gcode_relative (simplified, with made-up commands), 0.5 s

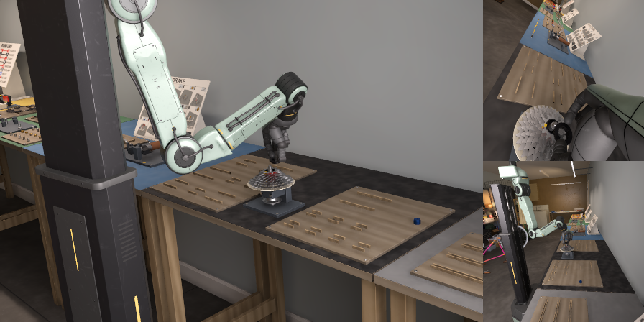R 465 -101 144, -1 -3 -100, 54 84 -3, 19, tips 22 30 129, 23 81 131, 8 54 75, -14 52 67. Base. Camera -893 -1220 691, 70 65 -29, 66 -75 -8

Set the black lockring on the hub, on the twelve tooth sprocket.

G91 G1 X-1.1 Y20.1 Z-17.1 A-0.1 B0.1 C8.0 S4.1
